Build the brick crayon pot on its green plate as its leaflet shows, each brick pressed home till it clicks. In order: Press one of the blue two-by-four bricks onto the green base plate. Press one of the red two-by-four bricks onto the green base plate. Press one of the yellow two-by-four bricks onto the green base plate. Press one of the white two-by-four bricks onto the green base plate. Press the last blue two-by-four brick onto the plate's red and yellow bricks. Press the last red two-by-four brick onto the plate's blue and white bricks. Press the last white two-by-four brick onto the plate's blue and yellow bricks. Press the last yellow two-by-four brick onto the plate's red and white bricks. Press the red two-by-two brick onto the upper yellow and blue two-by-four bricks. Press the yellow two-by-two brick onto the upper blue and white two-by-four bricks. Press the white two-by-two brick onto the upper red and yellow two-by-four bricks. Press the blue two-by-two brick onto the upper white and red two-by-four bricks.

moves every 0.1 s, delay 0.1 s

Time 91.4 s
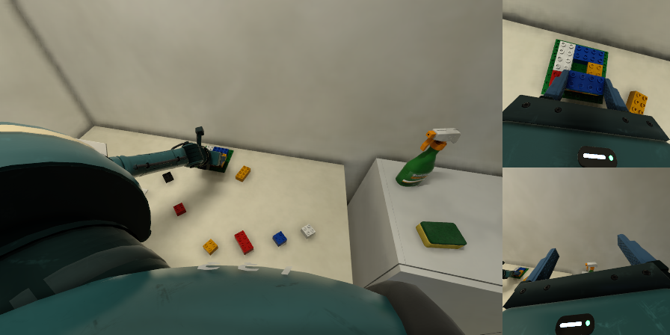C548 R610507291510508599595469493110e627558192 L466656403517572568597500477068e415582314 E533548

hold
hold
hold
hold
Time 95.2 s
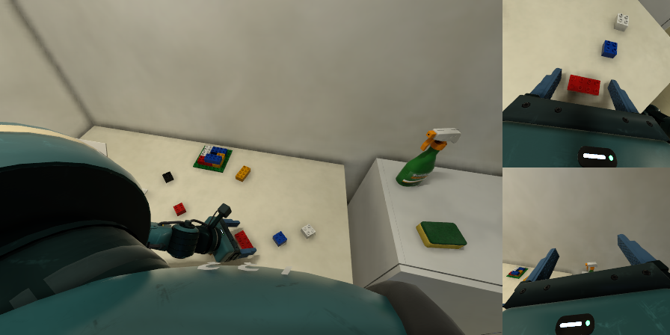C548 R610507291510508599595469493110e628558192 L498658320561571536551500414087e400582295 E533548

L500512499
L500505500
L500502500
hold
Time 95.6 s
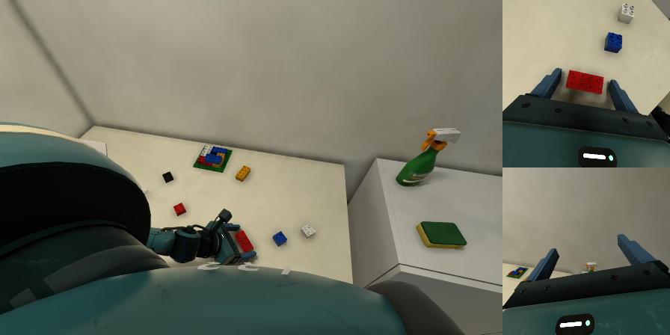C548 R610507291510508599595469493110e628558192 L498661320561571536551500414087e400584293 E533548

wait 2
L500500500500500500460
L500500500500500500460
L500500500500500500460
L500500500500500500460
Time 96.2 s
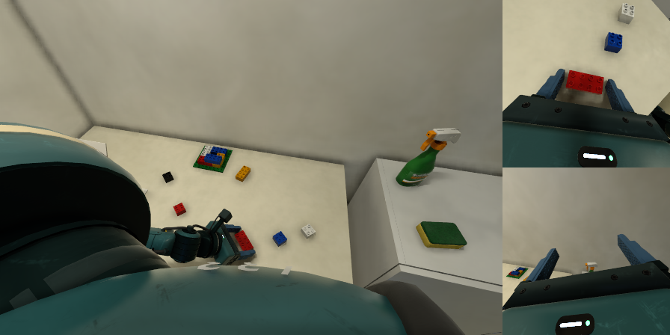C548 R610507291510508599595469493110e628558192 L498661320561571536551500414067e400584293 E533548

L500500500500500500460
L500500500500500500490
L500500500500500500490
L500500500500500500490
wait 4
L499490501
L498478503
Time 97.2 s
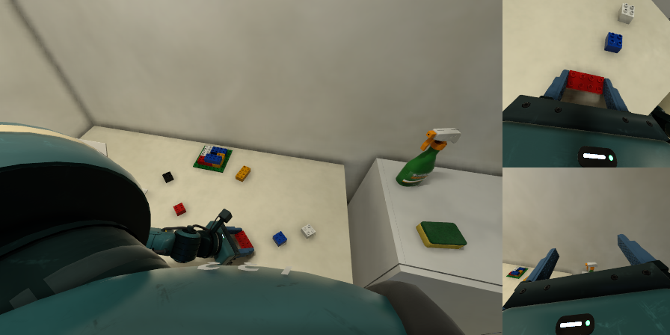C548 R610507291510508599595469493110e628558192 L498661320561571536551500414062e400583294 E533548

L495466508500498501500
L491460515500496501500
L483464528499492501500
L476474539499488501500
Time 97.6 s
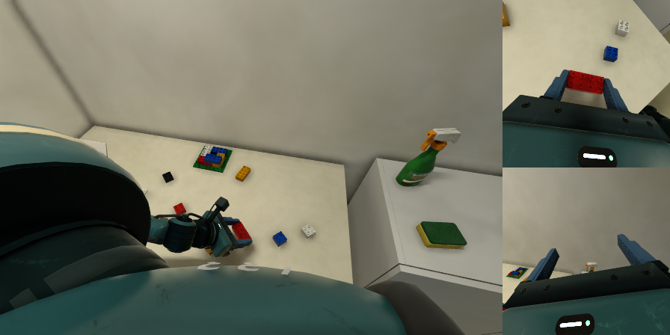C548 R610507291510508599595469493110e628558192 L495647324559571538554500416062e396571301 E533548

L472484547499486501500
L471491551500486501500
L472494553500486500500
L474495553500486500500
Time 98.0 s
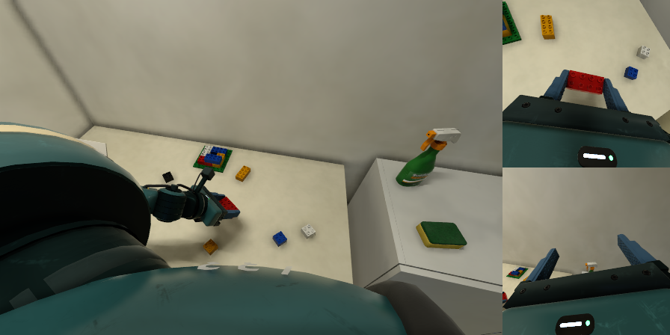C548 R610507291510508599595469493110e628558192 L483641344550573548569500428062e394560306 E533548

L476495554500486501500
L478495555500487500500
L480497555500487500500
L482498555501487500500
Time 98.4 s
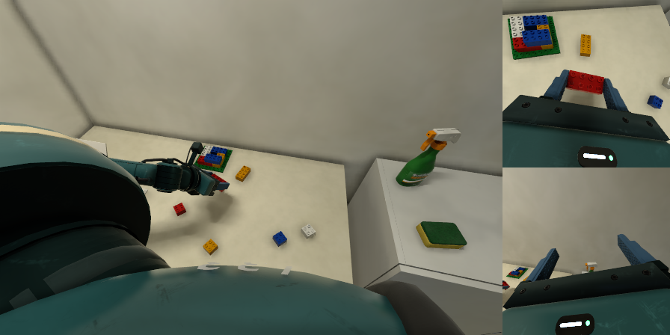C548 R610507291510508599595469493110e628558192 L473639366540573556582500443062e395558308 E533548

L484500555501488500500
L485501556501488500500e514521507
L487502556501488500500e519524509
L489504556501489500500e524525512
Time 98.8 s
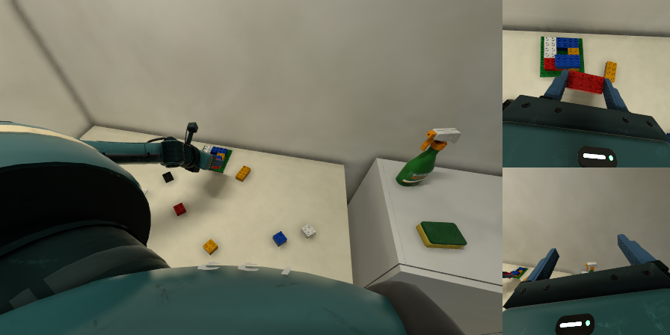C548 R610507291510508599595469493110e628558192 L467639389529572562591500458062e401566312 E533548

L491506555501489500500
L492509553502490500500
L494512545502492500500
L495515535501493500500
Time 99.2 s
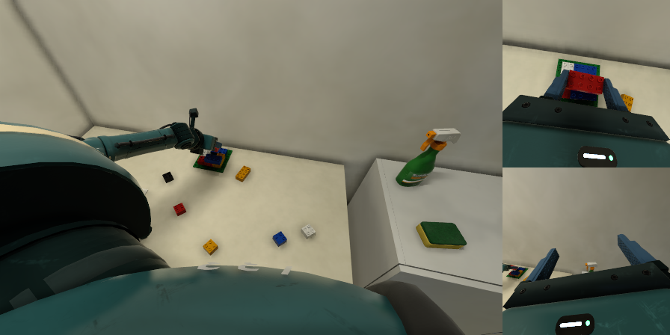C548 R610507291510508599595469493110e627558191 L463642412520571567596500472062e414575318 E533548

L497515522501495500500
L498514511
L499510504
hold
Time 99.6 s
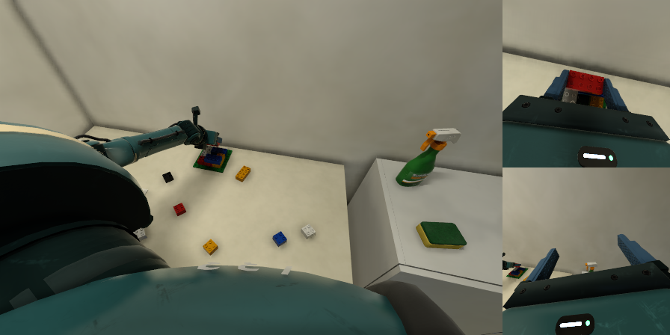C548 R610507291510508599595469493110e627558191 L462647420516571569597500477062e421579321 E533548

hold
hold
hold
L497506500
L496510500
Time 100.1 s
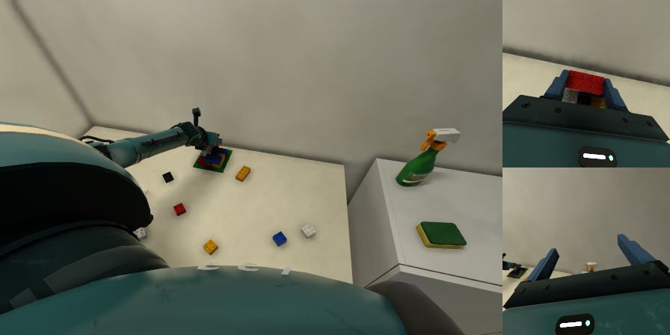C548 R610507291510508599595469493110e628558191 L461649421516571569597500477062e422580321 E533548

L496510500
L498507500500501500500
L499505500
L500504500
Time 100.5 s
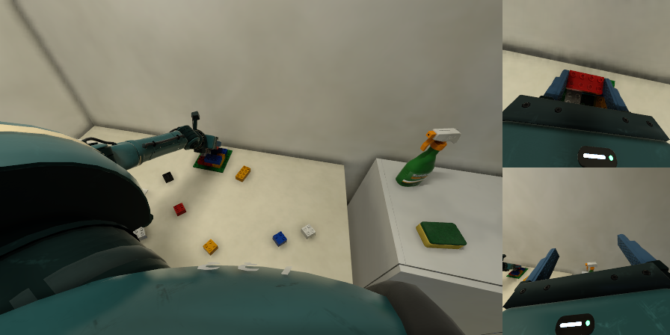C548 R610507291510508599595469493110e628558191 L460653421517571569597500476062e423580321 E533548

hold
L500501500
hold
hold
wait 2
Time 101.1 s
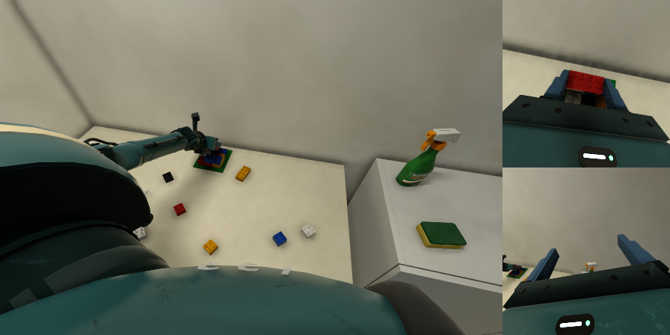C548 R610507291510508599595469493110e628558191 L460653421517571569597500476062e424581321 E533548

L500501500
L500502500
L500502500
L500503501
L500505500
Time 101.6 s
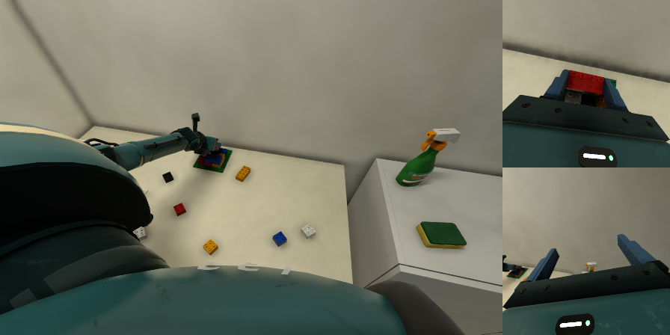C548 R610507291510508599595469493110e628558191 L460654421517571569597500476062e424581321 E533548

L500510500499500500500
L500516499497500501500
L500522499495500501500
L500526498494500502500
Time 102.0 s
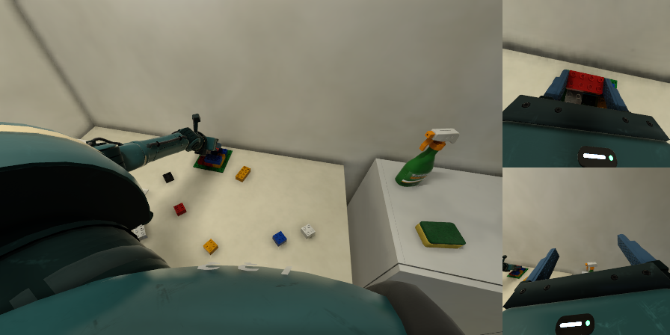C548 R610507291510507599595470493110e627558193 L460655423517571568597500476062e427581324 E533548

L499527497
hold
L499525496498500501500
L499523496500500500500
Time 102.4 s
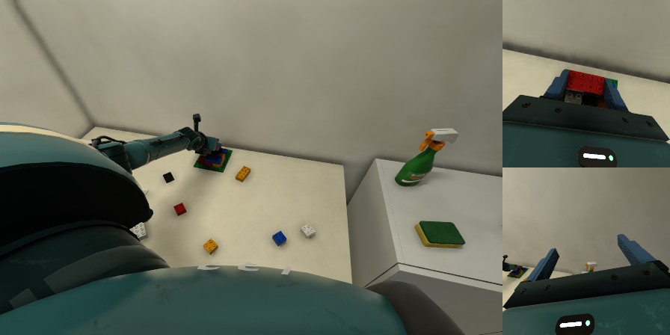C548 R610507291510507599595470493110e627559193 L460655423517571568597500476062e428581325 E533548

L499515496500500500500
L500507496
L500505496
hold
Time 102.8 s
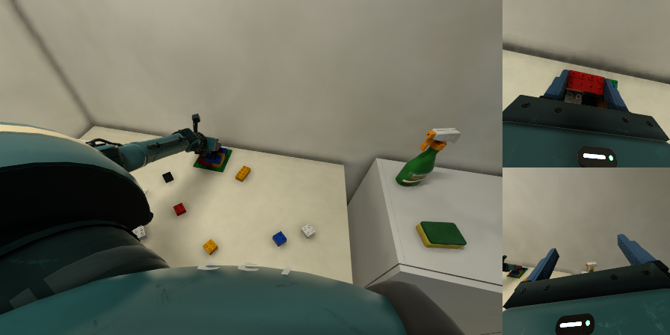C548 R610507291510508599595469493110e628558191 L460655422517570569597500476062e426581322 E533548

hold
hold
L500501498
L500496498
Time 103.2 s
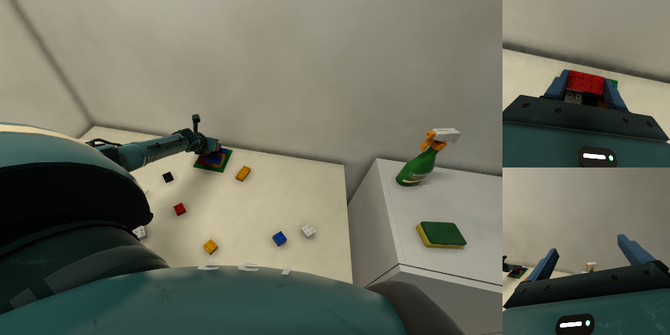C548 R610507291510508599595469493110e628558192 L460655421517570569597500476062e426581322 E533548

L500491498
L499489500
L500494500
L500499500
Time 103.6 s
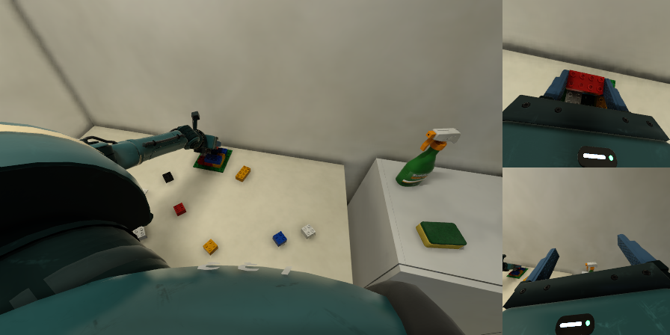C548 R610507291510508599595469493110e628558192 L460652421517571568597500476062e423580322 E533548

L501502500
L500502500501500500500
hold
hold
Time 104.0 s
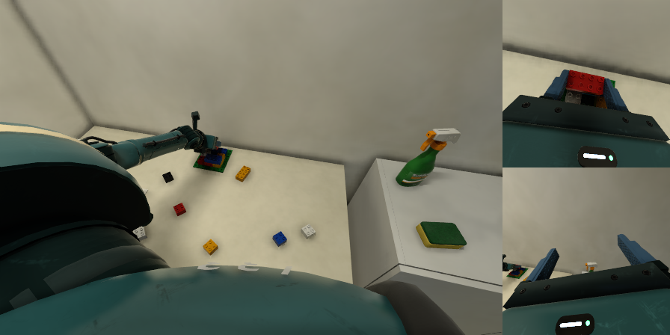C548 R610507291510508599595469493110e628558192 L460652421517571569597500476062e423580321 E533548

hold
L500501500
L501503500
L501504500
L500504500
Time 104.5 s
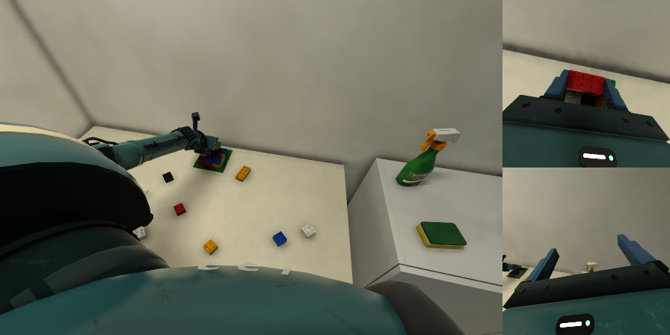C548 R610507291510508599595469493110e628558191 L460653421517571569597500476062e424581321 E533548

hold
L500501500
hold
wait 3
L500501500500500499500
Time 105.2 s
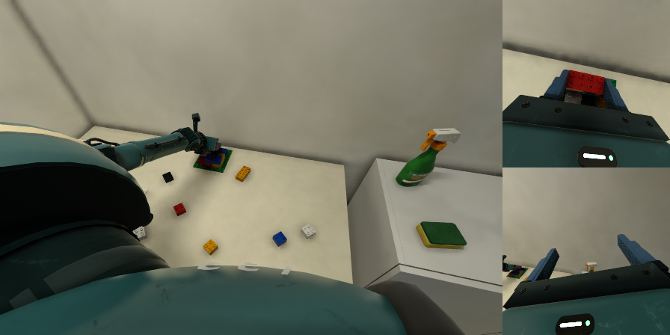C548 R610507291510508599595469493110e628558191 L460654421517570569597500476062e424581322 E533548

hold
L500502500
L501503500
L501505500
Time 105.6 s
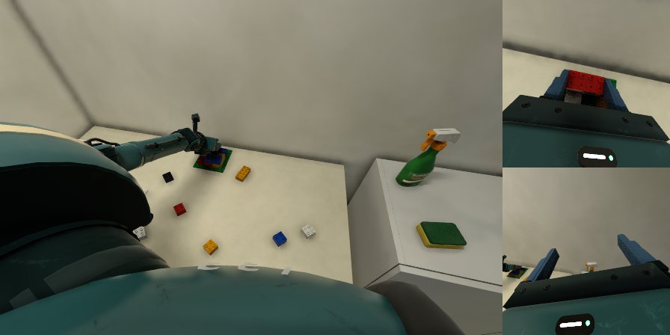C548 R610507291510508599595469493110e628558191 L460655421517570569597499476062e425581322 E533548

L500510500498500501500
L499516499497500501500
L499522498495500501500
L499526497493500501500
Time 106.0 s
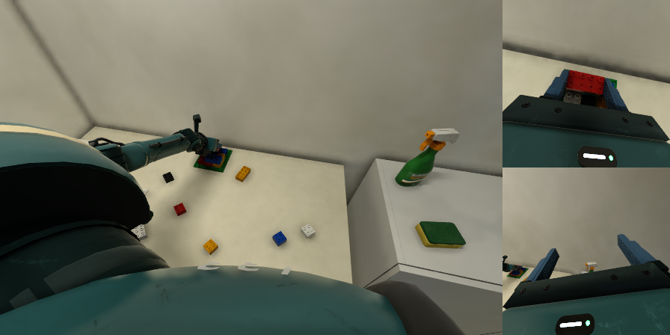C548 R610507291510507599595470493110e627558193 L460655423517570569597500476062e427582324 E533548

L499527496
hold
L499527494497500500500
L499525494499500499500
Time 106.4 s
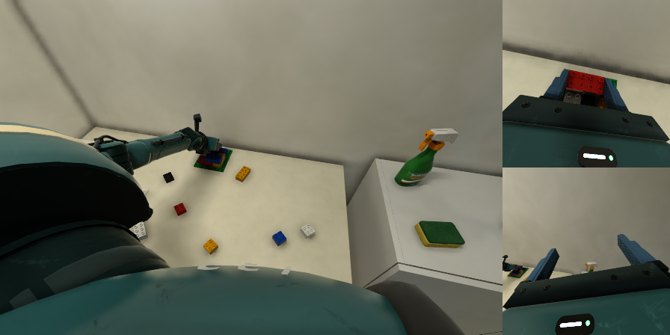C548 R610507291510507599595470493110e627559193 L460656424517570569597500476062e428581325 E533548

L499517494
L499509494
L500507494497500500500
hold
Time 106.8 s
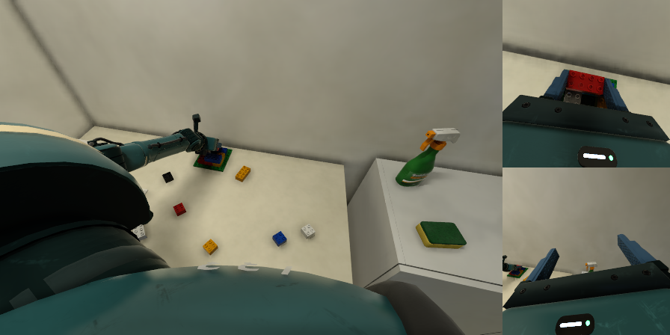C548 R610507291510508599595469493110e627558191 L460655422517570570597500476062e427581322 E533548

hold
hold
L499503497
L499498497
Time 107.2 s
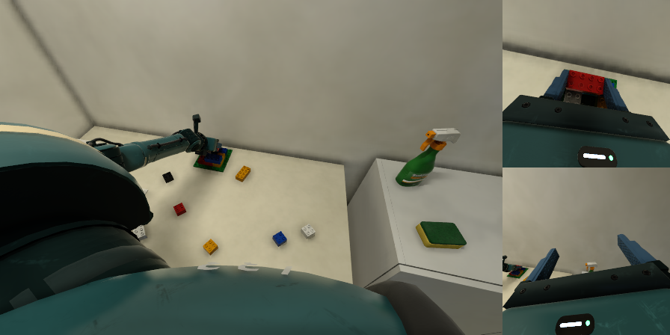C548 R610507291510508599595469493110e627558192 L461655422517570569597500476062e426581322 E533548

L499495497499500500500
L500492499
hold
L500500501
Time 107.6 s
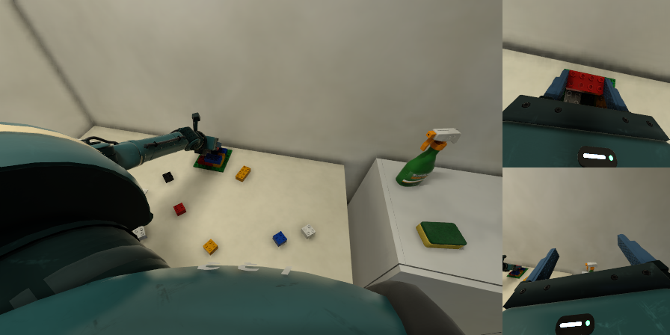C548 R610507291510508599595469493110e628558192 L460653421517571569597500476062e424580322 E533548

hold
hold
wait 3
L499501500
L498502501
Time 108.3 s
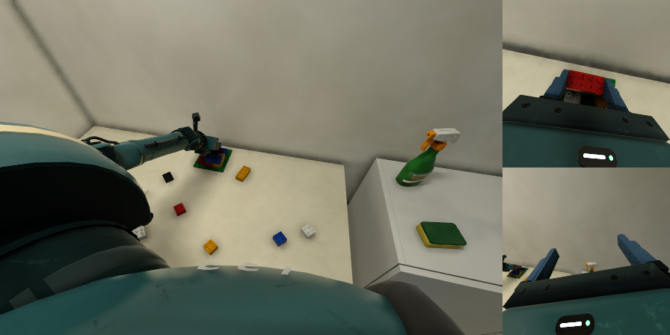C548 R610507291510508599595469493110e628558191 L460654421517571569597500476062e424580322 E533548

hold
L500502500
L500504500
L500506500
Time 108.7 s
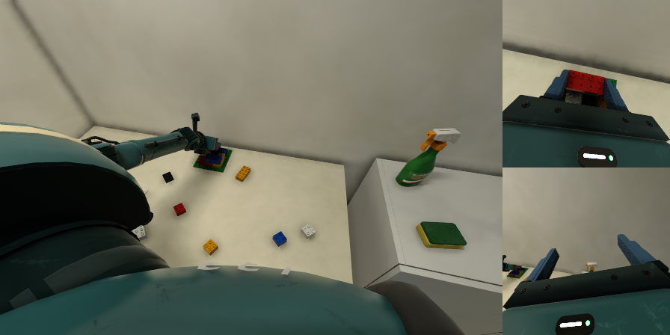C548 R610507291510508599595469493110e628558191 L460654421517571569597500476062e425581322 E533548

L500510500499500500500
L500515499497500500500
L500521498495499501500
L499525498493500502500
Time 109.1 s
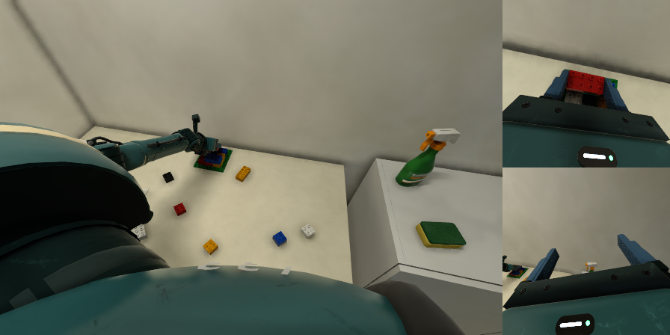C548 R610507291510507599595470493110e627558193 L460655423517571569597499476062e428581325 E533548

L499526497
L499526496495500501500
L499526495498500501500
L499525495500500500500
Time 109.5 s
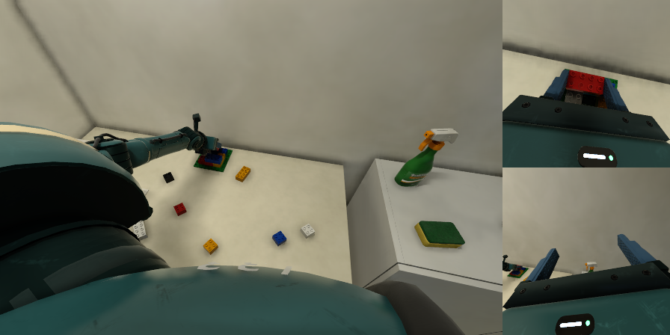C548 R610508291510507599595470493110e627559193 L460656424517571568597499477062e428581326 E533548

L500517494
L500509494
L500507494496500501500
hold
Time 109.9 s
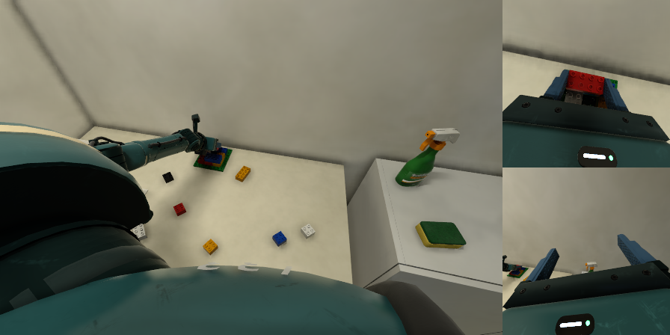C548 R610507291510508599595469493110e627558192 L460655422517570570597500476062e426581323 E533548

hold
hold
L500502497
L500498497499500500500
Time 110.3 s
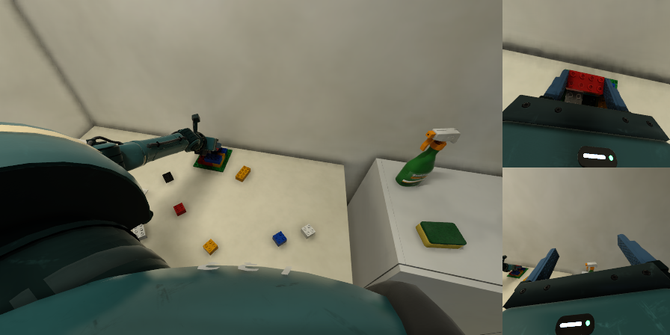C548 R610507291510508599595469493110e627558192 L460655422517570569597500476062e426581323 E533548

L500494498
L500492500
hold
L500500500
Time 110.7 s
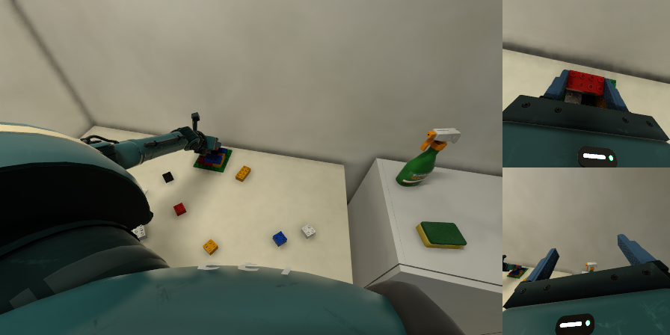C548 R610507291510508599595469493110e628558192 L460653421517571569597499476062e424579322 E533548

L500502500
hold
hold
hold
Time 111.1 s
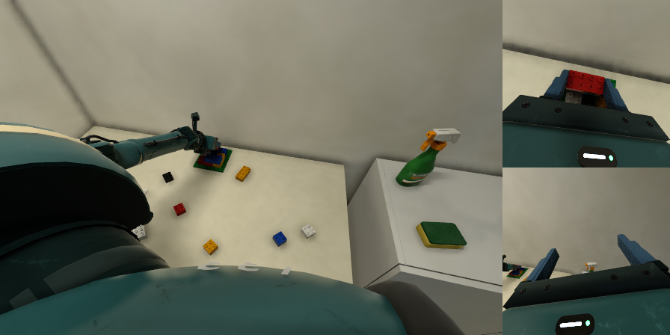C548 R610507291510508599595469493110e628558191 L460653421517571569597499476062e424580322 E533548

hold
L500502499
L501503499
L501504499
L500503500
L500503500500500501500
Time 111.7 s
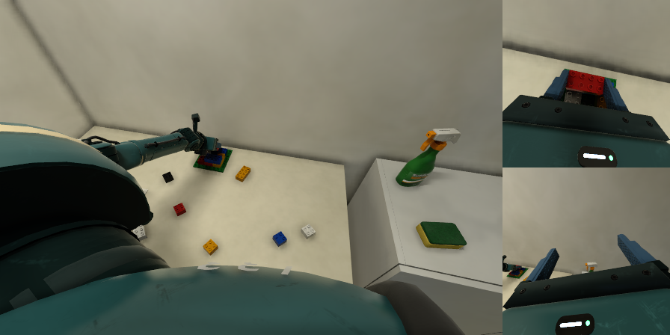C548 R610507291510508599595469493110e628558191 L460655421517571569597499476062e425580322 E533548

L500505500
L500510500
L499516499498499501500
L499522498494499502500
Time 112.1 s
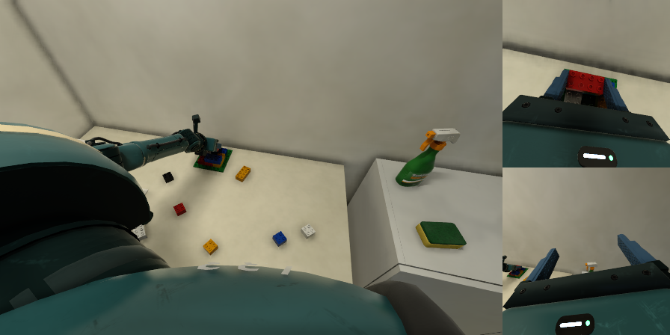C548 R610507291510507599595469493110e627558192 L460655422517570570597500477062e426581323 E533548

L499527498492500502500
hold
hold
L499527494497500501500
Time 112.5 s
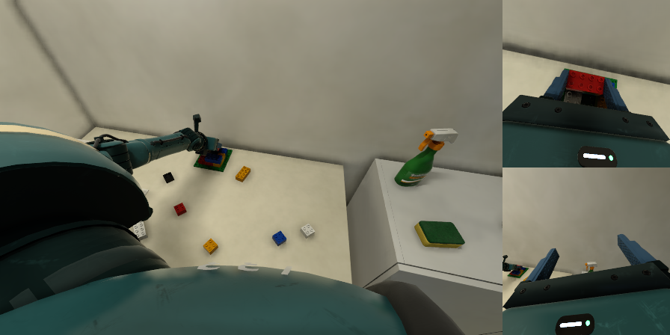C548 R610508291510507599595470493110e627559193 L460656424517571569597500477062e429581326 E533548

L499526494499500501500
L499518494
L500506494
L500504495497500501500
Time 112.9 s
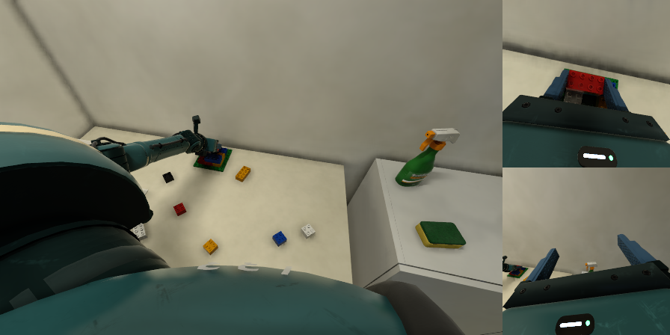C548 R610507291510508599595469493110e627558192 L460656422517569570597500477062e427581323 E533548

L500503495
hold
hold
hold
L500502498499500500514
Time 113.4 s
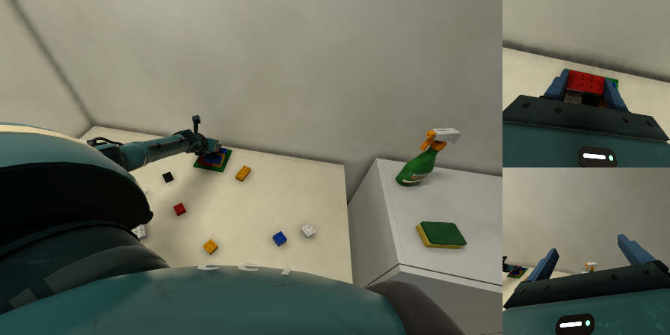C548 R610507291510508599595469493110e628558192 L460656421517570569597500477062e426581322 E533548

L500501498500500500500
L500501499
hold
hold
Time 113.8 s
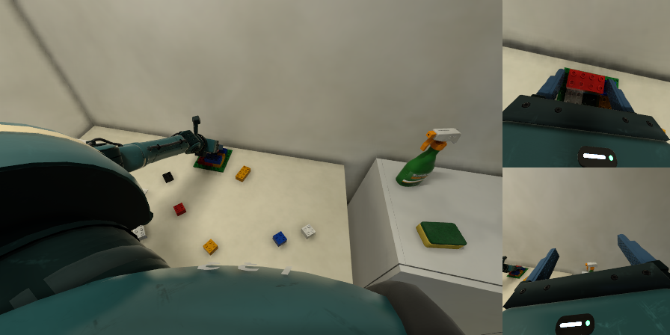C548 R610507291510508599595469493110e628558192 L460656421517570569597500477076e426581322 E533548

hold
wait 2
L500489500
L499477499500499500500
L496463497499497500500
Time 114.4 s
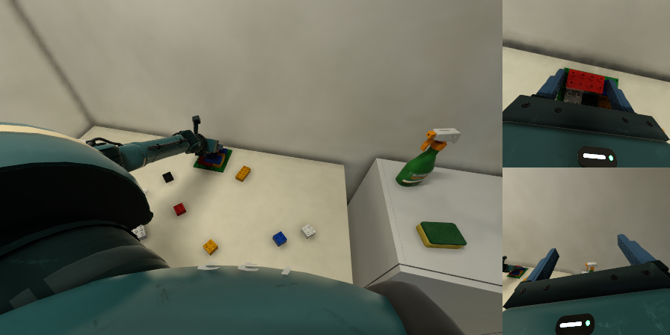C548 R610507291510508599595469493110e627558191 L460653421516570569597500477076e423579322 E533548

L493456493497495500500
L486453489495490501500
L481459483493485501500
L478471479492482500500
